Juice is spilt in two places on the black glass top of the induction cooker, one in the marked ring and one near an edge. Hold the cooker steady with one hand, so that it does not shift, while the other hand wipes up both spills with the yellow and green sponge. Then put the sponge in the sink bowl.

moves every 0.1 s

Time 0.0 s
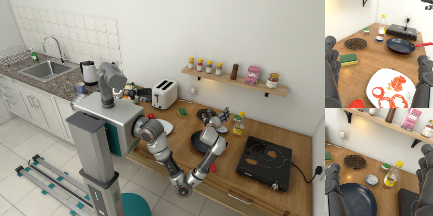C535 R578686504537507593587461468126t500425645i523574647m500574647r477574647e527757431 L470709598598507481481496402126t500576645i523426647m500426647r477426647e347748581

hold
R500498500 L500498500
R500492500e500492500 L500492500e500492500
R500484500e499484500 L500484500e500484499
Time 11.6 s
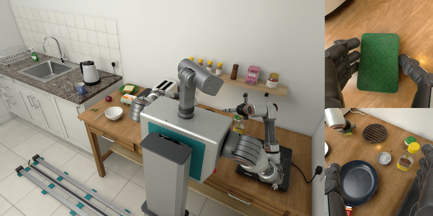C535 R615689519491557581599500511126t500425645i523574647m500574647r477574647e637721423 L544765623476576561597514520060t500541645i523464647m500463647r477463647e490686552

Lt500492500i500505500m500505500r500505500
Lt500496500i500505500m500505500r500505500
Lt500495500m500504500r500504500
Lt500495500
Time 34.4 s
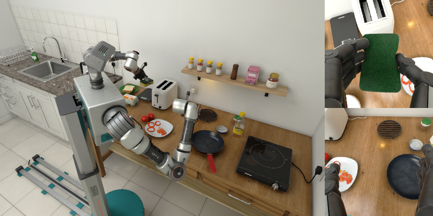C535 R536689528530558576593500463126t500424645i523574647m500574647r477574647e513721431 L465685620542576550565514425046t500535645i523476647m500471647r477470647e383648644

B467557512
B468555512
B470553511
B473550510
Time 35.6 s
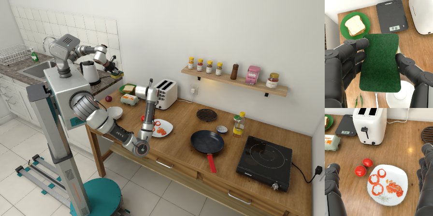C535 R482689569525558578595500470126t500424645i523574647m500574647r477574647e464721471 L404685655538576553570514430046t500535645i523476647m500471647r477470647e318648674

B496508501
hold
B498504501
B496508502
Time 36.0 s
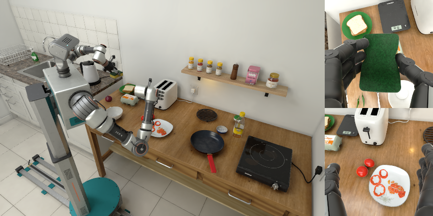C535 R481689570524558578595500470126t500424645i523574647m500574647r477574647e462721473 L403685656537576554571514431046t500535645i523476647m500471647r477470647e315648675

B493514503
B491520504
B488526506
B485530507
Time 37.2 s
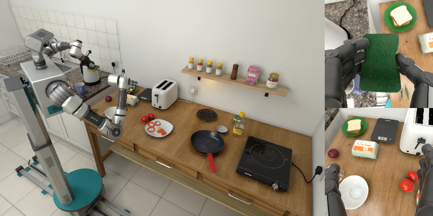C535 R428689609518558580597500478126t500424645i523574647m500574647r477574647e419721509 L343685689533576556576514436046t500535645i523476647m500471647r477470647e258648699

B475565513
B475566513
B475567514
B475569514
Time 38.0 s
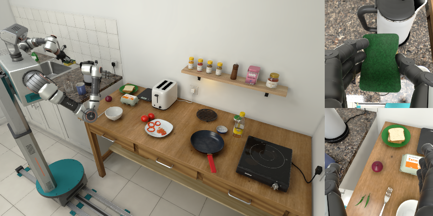C535 R368689653512558581599500486126t500424645i523574647m500574647r477574647e368721551 L277685725528576559581514443046t500535645i523476647m500471647r477470647e191648728

B480567513
B482564513
B483562512
B484559512
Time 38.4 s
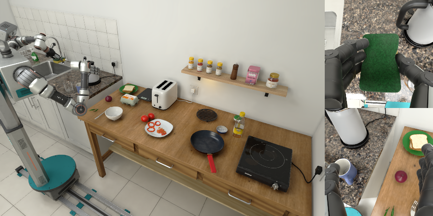C535 R340689672509558581599500490126t500424645i523574647m500574647r477574647e344721571 L246685741526576560583514446046t500535645i523476647m500471647r477470647e160648740

B486556511
B487553511
B488549510
B490544509
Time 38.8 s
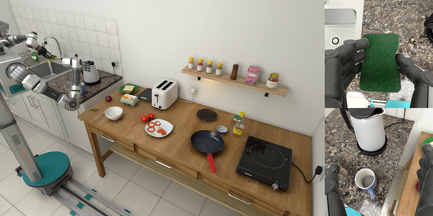C535 R317689688506558582600500493126t500424645i523574647m500574647r477574647e323721587 L222686753524576561585514449046t500535645i523476647m500471647r477470647e135648751

B492539507
B493534506
B494528506
B495522505
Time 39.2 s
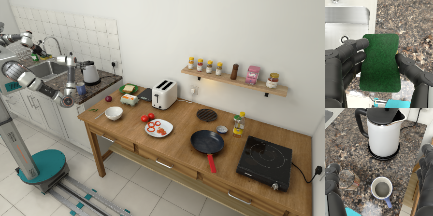C535 R304689698504558582600500495126t500424645i523574647m500574647r477574647e311721598 L207686761523576561586514450046t500535645i523476647m500471647r477470647e119648757

B497517503
B498512502
hold
hold
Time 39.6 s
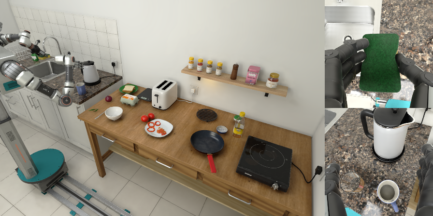C535 R299689700504558582600500495126t500424645i523574647m500574647r477574647e306721602 L202686764523576561586514451046t500535645i523476647m500471647r477470647e113648760

hold
hold
hold
hold
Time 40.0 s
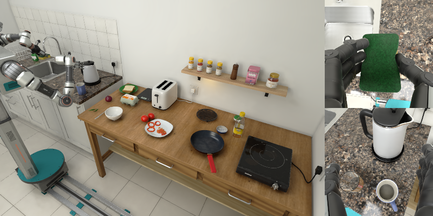C535 R300689700504558582600500495126t500424645i523574647m500574647r477574647e306721601 L203685763523576561586514451046t500535645i523476647m500471647r477470647e113648759

L496505503
L492510505
L485518510500499500500
L479526515
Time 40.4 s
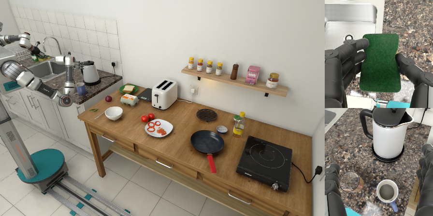C535 R300689700504558582600500495126t500424645i523574647m500574647r477574647e306721601 L198692766522576561586514451046t500535645i523476647m500471647r477470647e108650757

L473534519499499500500
L469538521499499500500
L468539522499498500500
L469540521
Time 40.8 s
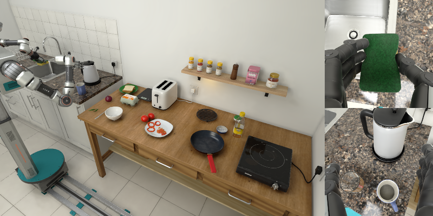C535 R300689700504558582600500495126t500424645i523574647m500574647r477574647e306721601 L185708776520577561587514453046t500535645i523476647m500471647r477470647e092653748

L469540522500499500500
L468540522499499501500
L468540522499498500500
L469539522499498500500
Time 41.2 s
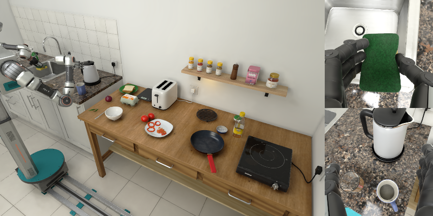C535 R300689700504558582600500495126t500424645i523574647m500574647r477574647e306721601 L172726785519578560588514455046t500535645i523476647m500471647r477470647e083653740

L472535520
L476530516500499500500
L483521511
L490513507
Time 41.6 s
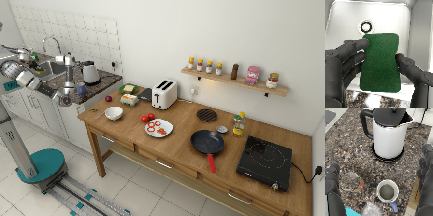C535 R300689700504558582600500495126t500424645i523574647m500574647r477574647e306721601 L162737792518578560589514456046t500535645i523476647m500471647r477470647e081653738

L495506503
hold
hold
hold
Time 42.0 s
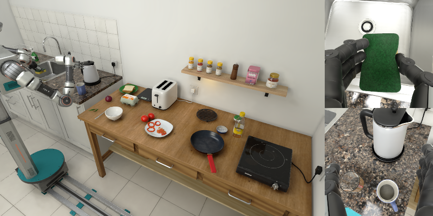C535 R300689700504558582600500495126t500424645i523574647m500574647r477574647e306721601 L162738792518578560589514456046t500535645i523476647m500471647r477470647e081653737

hold
hold
L501500500
hold
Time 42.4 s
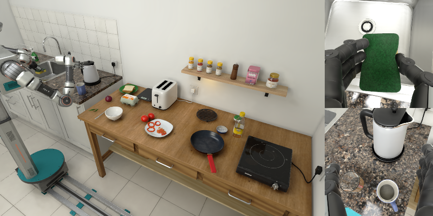C535 R300689700504558582600500495126t500424645i523574647m500574647r477574647e306721601 L162738792518578560589514456046t500535645i523476647m500471647r477470647e081653738

L501500501
hold
L500500500
L500500500
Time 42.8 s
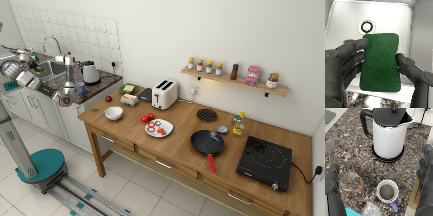C535 R300689700504558582600500495126t500424645i523574647m500574647r477574647e306721601 L162738793518578560589514456046t500535645i523476647m500471647r477470647e081653738

L502504503
L504509507
L508517513
L511524519
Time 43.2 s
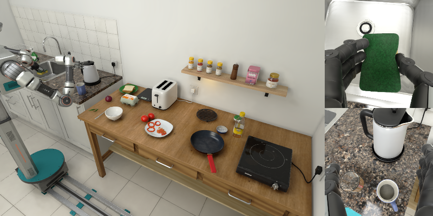C535 R300689700504558582600500495126t500424645i523574647m500574647r477574647e306721601 L164744797518578560589514456046t500535645i523476647m500471647r477470647e084655741

L514531524
L516536528e531518523
L516538530e534517523
L517538530
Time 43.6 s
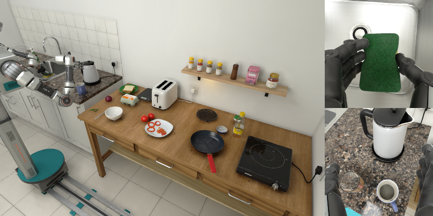C535 R300689700504558582600500495126t500424645i523574647m500574647r477574647e306721601 L171759809518578560589514456046t500535645i523476647m500471647r477470647e097662750

L517538529
L516538529
L515536528
L514534525500500500500
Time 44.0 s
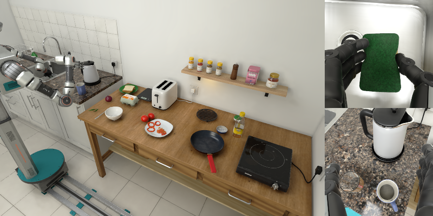C535 R300689700504558582600500495126t500424645i523574647m500574647r477574647e306721601 L178776821518578560589514456046t500535645i523476647m500471647r477470647e112672757

L511531519
L509527515
L505524510
L503521506
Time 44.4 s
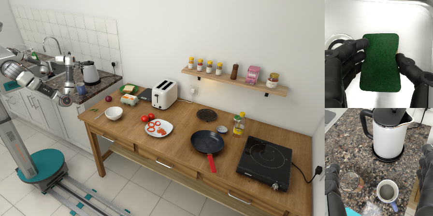C535 R300689700504558582600500495126t500424645i523574647m500574647r477574647e306721601 L181788827518578560589514456046t500535645i523476647m500471647r477470647e124680758

L502518504
L502514503
L501510502
L500507502
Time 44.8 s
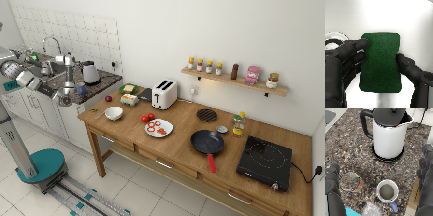C535 R300689700504558582600500495126t500424645i523574647m500574647r477574647e306721601 L182793828518578560589514456046t500535645i523476647m500471647r477470647e129685758

hold
hold
hold
Lt500500501i500496501m500499501r500499501
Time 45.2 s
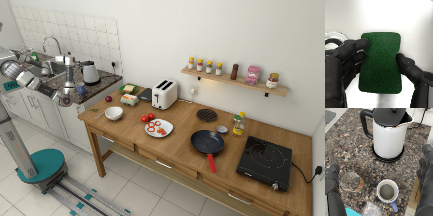C535 R300689700504558582600500495126t500424645i523574647m500574647r477574647e306721601 L182794828518578560589514456046t500535645i523476647m500471647r477470647e130685758

Lt500515503i500479503m500483503r500483503
Lt500531501i500461501m500467501r500470501
Lt500535499i500458499m500463499r500466499
Lt500527497r500475497
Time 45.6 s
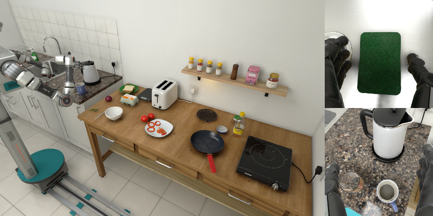C535 R300689700504558582600500495126t500424645i523574647m500574647r477574647e306721601 L182794829518578560589514456107t500562648i523437649m500438649r477440649e130686758

Lt500514497i500486497m500486497r500484497
Lt500507497
Lt500504499
L500500500t500502500m500499500
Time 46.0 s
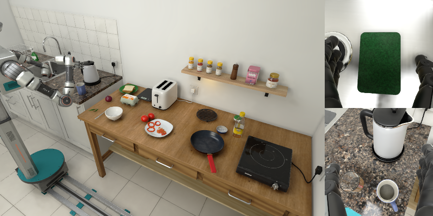C535 R300689700504558582600500495126t500424645i523574647m500574647r477574647e306721601 L182794829518578560589514456125t500572645i523430647m500430646r477429647e130686758

Lt500501500
hold
hold
hold
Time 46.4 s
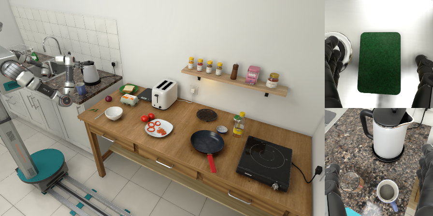C535 R300689700504558582600500495126t500424645i523574647m500574647r477574647e306721601 L182794829518578560589514456125t500572645i523429647m500429647r477429647e130686758

hold
hold
L500499500
L499496499
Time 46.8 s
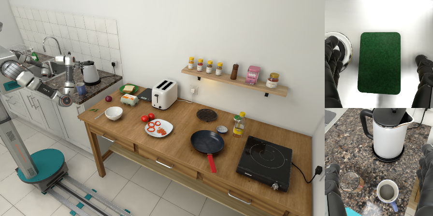C535 R300689700504558582600500495126t500424645i523574647m500574647r477574647e306721601 L182794828518578560589514456125t500572645i523429647m500429647r477429647e130686758

L499490498
L498483496
L497476495e484482502
L496470492e480478502
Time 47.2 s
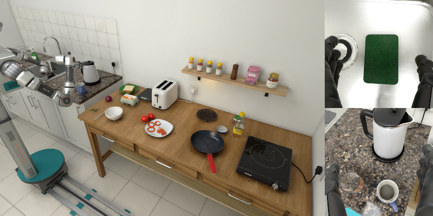C535 R300689700504558582600500495126t500424645i523574647m500574647r477574647e306721601 L181785827518578560589514456125t500572645i523429647m500429647r477429647e124681758

L495465489
L492462484
L490459481
L489459477
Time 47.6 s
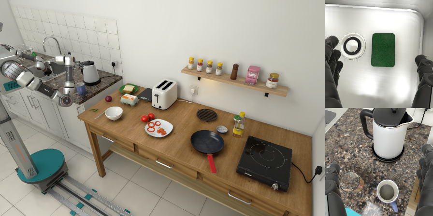C535 R300689700504558582600500495126t500424645i523574647m500574647r477574647e306721602 L177768819518578560589514456125t500572645i523429647m500429647r477429647e111670757

L488458475
L487458475
L487458474
L487458473500500499500
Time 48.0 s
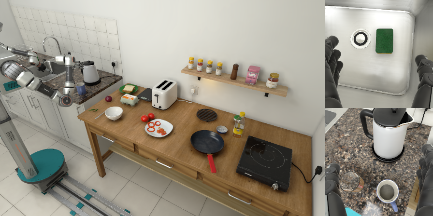C535 R300689700504558582600500495126t500424645i523574647m500574647r477574647e306721601 L172749808518578560589513456125t500572645i523429647m500429647r477429647e096661750

L486460472500500498500
L485461471501500496500
L484465468501500493500
L484469469502501492500
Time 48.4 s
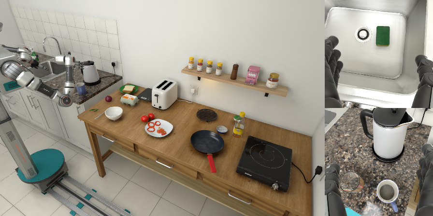C535 R300689700504557582600500495126t500424645i523574647m500574647r477574647e306721601 L165733795524575562590508456125t500572645i523429647m500429647r477429647e082653739

L485474472502501492500
L489481478501500493500
L493488485501500494500e484495479
L496494492
